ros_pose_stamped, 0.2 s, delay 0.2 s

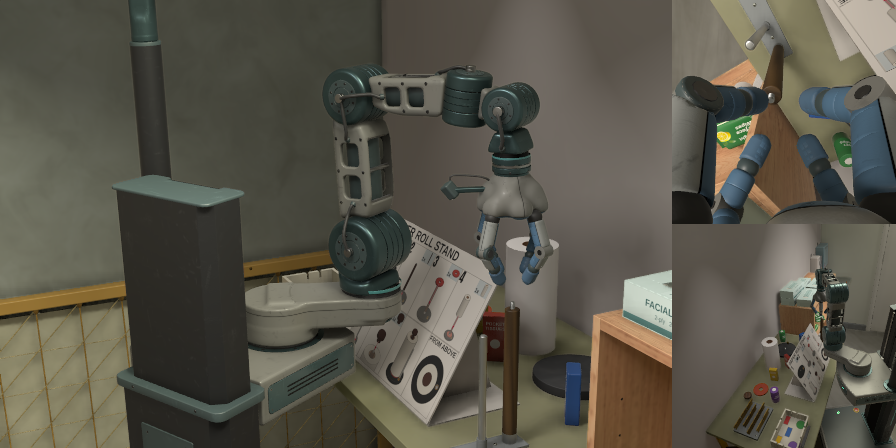R 176 -403 303, 1 -3 -100, 98 -22 2, 42, tips 0 -31 157, 31 0 157, 0 31 157, -31 0 157. Base. Camera -1121 -1092 808, 75 60 -28, 62 -78 -3
pose: {position: {x: 0.1764, y: -0.4033, z: 0.3029}, orientation: {x: 0.780, y: 0.625, z: -0.007, w: 0.017}}
gripper: {position: 0.0425}
thumb: {thumb_x: 0.0000, thumb_y: -0.0310, thumb_z: 0.1575}
index: {index_x: 0.0305, index_y: 0.0000, index_z: 0.1574}
middle: {middle_x: 0.0000, middle_y: 0.0305, middle_z: 0.1574}
ring: {ring_x: -0.0305, ring_y: 0.0000, ring_z: 0.1574}
base: {forward: 0.0000, left: 0.0000, turn_left: 0.000}

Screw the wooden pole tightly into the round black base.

pose: {position: {x: 0.1654, y: -0.4114, z: 0.2968}, orientation: {x: 0.755, y: 0.656, z: -0.002, w: 0.001}}
gripper: {position: 0.0427}
thumb: {thumb_x: 0.0000, thumb_y: -0.0312, thumb_z: 0.1575}
base: {forward: 0.0003, left: 0.0000, turn_left: 0.000}
